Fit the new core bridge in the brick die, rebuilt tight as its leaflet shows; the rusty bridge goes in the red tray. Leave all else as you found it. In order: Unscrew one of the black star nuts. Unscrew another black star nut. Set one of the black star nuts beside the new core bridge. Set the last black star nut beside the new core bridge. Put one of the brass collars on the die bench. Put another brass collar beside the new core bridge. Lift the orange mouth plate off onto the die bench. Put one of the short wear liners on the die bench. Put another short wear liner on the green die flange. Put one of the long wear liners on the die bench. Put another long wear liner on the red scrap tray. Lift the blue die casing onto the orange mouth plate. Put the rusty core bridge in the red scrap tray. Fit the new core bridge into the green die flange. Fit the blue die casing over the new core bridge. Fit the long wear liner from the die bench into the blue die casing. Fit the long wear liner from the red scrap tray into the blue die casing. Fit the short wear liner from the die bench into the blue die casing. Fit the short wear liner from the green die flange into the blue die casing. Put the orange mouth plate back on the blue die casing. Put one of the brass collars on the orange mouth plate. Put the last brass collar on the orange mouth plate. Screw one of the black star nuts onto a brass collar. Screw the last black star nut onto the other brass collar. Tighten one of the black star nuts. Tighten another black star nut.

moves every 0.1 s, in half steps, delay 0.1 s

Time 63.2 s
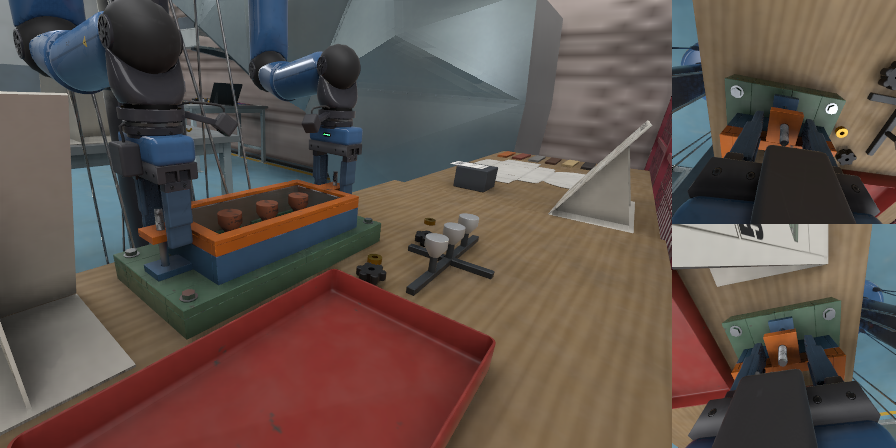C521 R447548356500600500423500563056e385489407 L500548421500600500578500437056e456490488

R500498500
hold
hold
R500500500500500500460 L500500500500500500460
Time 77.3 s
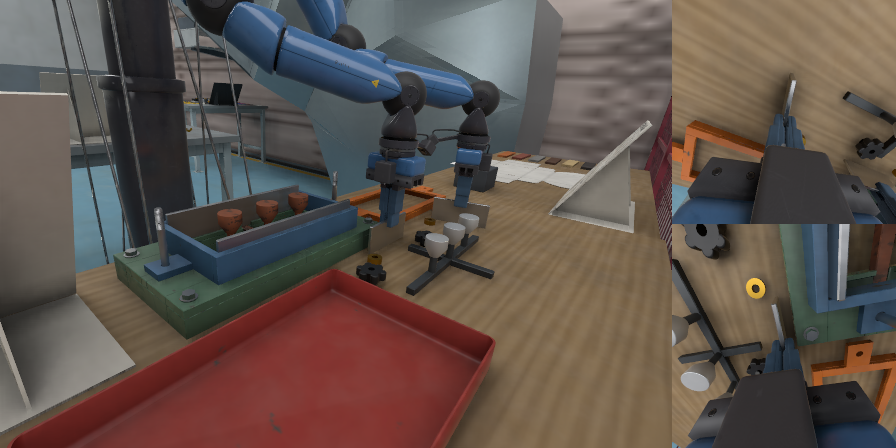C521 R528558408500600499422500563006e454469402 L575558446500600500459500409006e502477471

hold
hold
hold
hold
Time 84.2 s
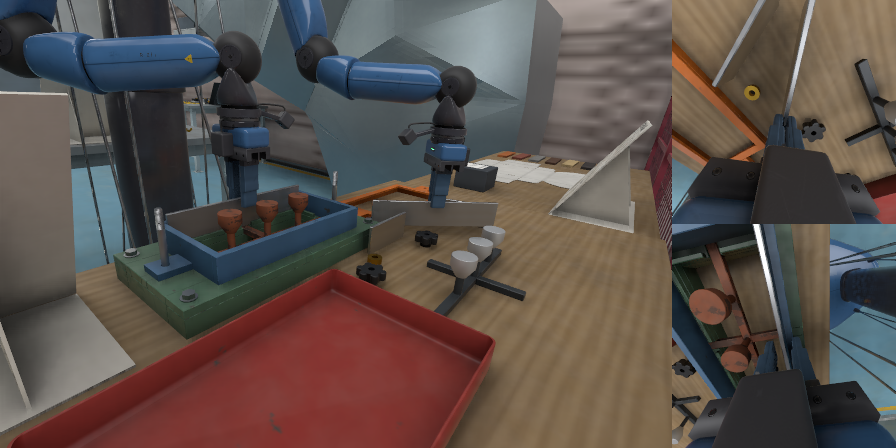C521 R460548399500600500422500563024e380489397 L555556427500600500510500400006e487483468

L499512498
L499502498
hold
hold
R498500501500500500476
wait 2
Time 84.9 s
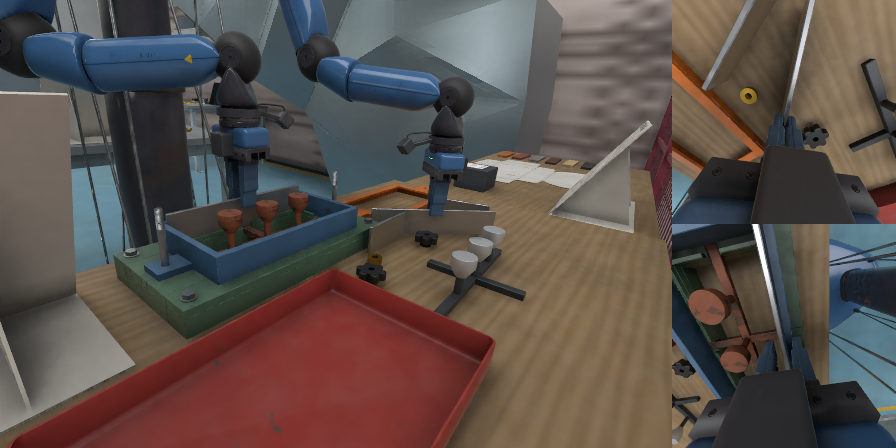C521 R460548399500600500422500563024e380489397 L555558427500600500510500400006e488483468

hold
hold
hold
hold
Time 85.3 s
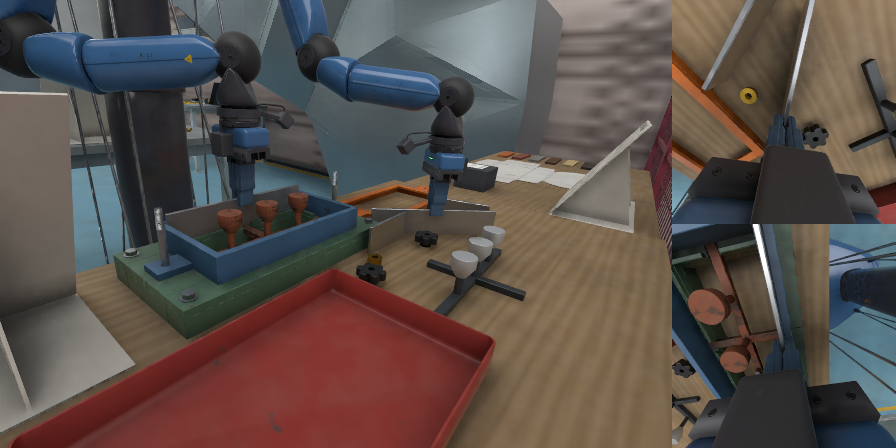C521 R460548399500600500422500563006e380489397 L555558427500600500510500400006e488483468

hold
L500500500500500500518
hold
hold
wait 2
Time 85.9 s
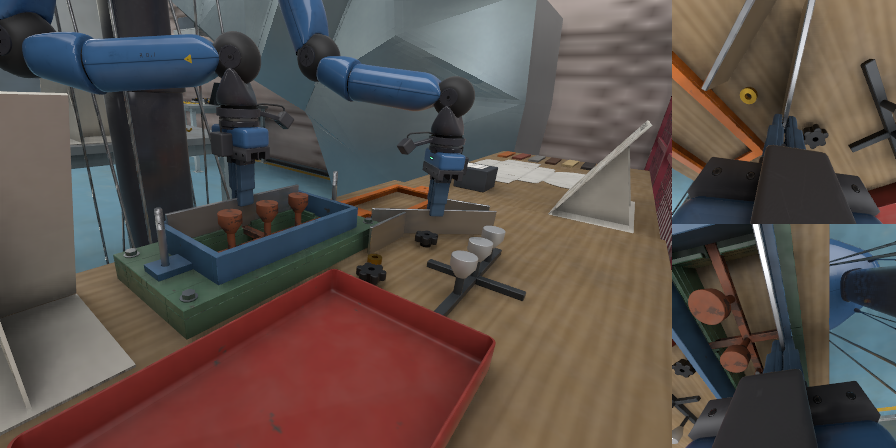C521 R460548399500600500422500563006e380489397 L555558427500600500510500400023e488483467

hold
R499492498 L498492501
R499478498 L497474500
R500460500 L487458499500504500504
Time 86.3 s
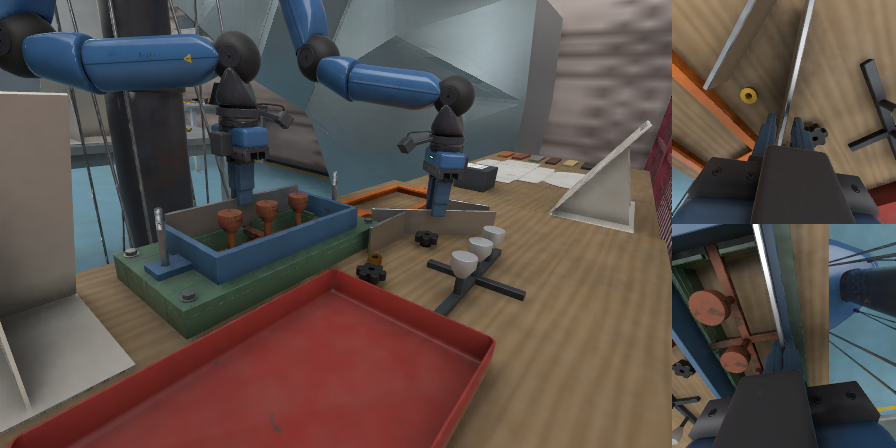C521 R460547399500600500422500563006e380489397 L555555427500600500510500400024e487483468

R500442500 L462452498500512500500
R500438500 L433454496500522500500
R503440498 L411458492500530500500
R516448488 L398464491500536500500
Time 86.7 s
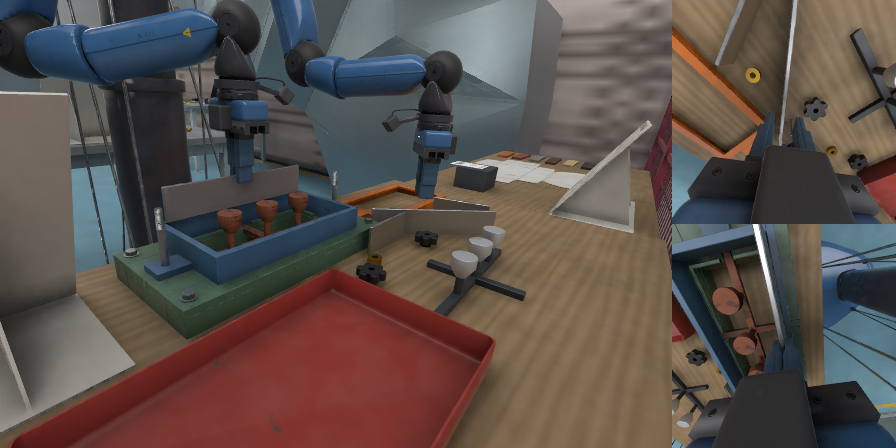C521 R460535398500600500422500563006e381489397 L542545425501600500495500400028e477487472

R543464470 L394468492501538502500
R558482450 L394468492501538502500
R557490428 L395464490501538502500
R544496413 L395462490501538502500
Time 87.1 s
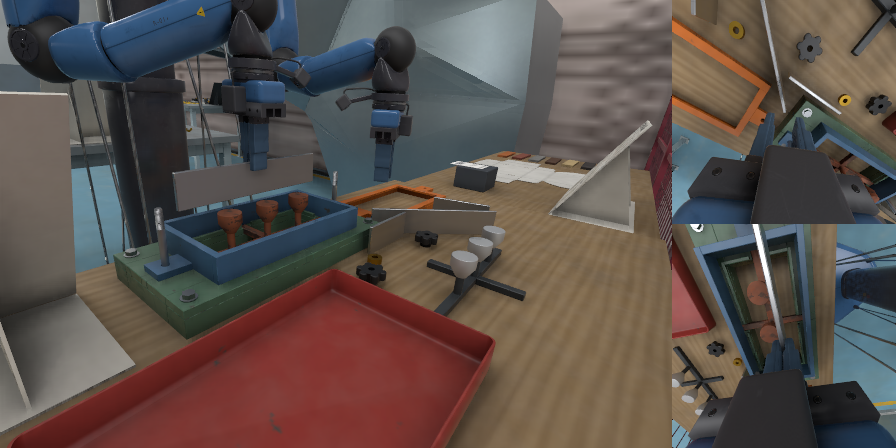C521 R471531388500600500422500563006e394490398 L519537423501600500467500406028e463490480

R523502403 L393464490501538502500
R503506400 L395470490500536503500
R488508399 L405480493500532503500
R479508400 L423494495500526500500
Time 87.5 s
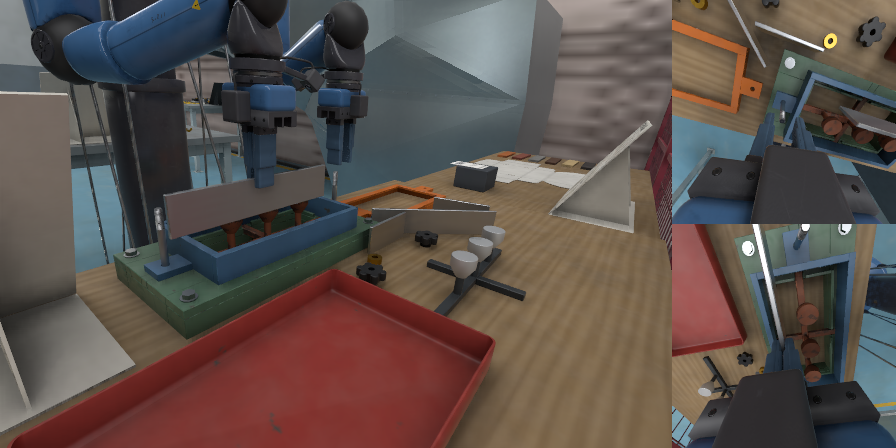C521 R473533366500600501422500563006e401490395 L497531420500600500443500418028e457490487

R474504401 L454514498500516500500
R469508404 L480534499500508503500
R467522411 L494556499
R467536415 L497570500
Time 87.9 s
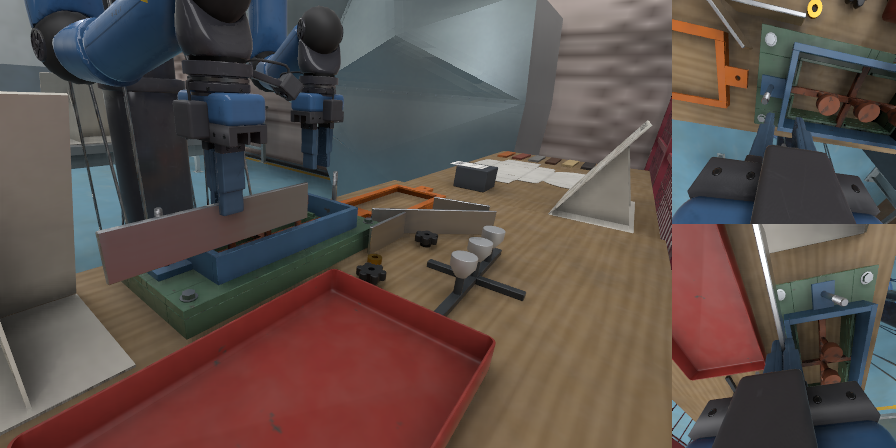C521 R467536345500600501422500563006e404490392 L491538420500600500437500422028e455490490

R468548420 L498572501500500500500
R469554424 L498564501
R472556429 L498548501
R480554441 L498528501
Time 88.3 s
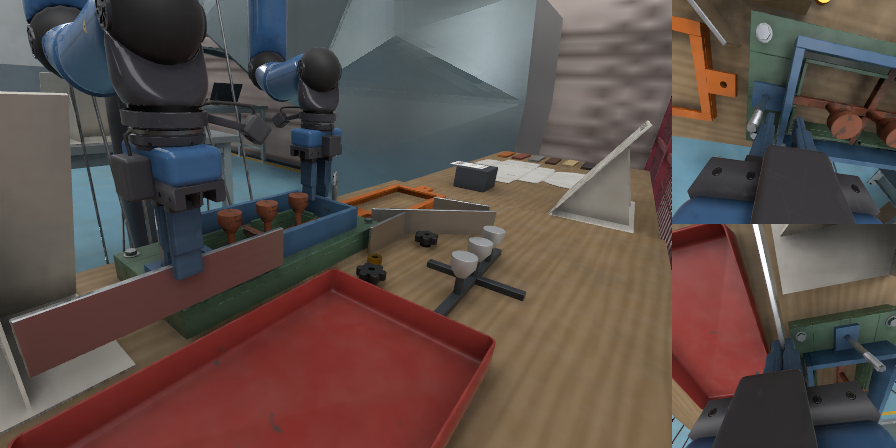C521 R461549328500600501422500563006e407489386 L491552420500600500437500422028e455490491

R488542462 L500512503
R495530482 L501502502
R497520495
R498510501
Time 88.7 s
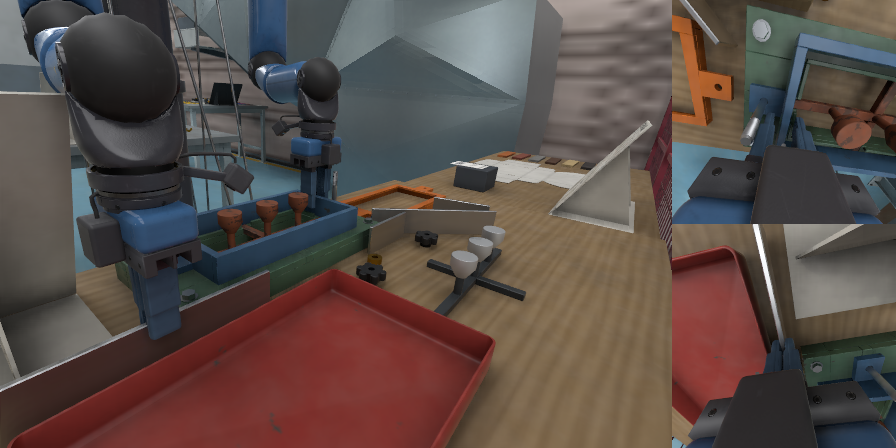C521 R459558322500600500422500563006e408488383 L491554420500600500437500422028e455490491

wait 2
R500496500
hold
R500500500500500500518
hold
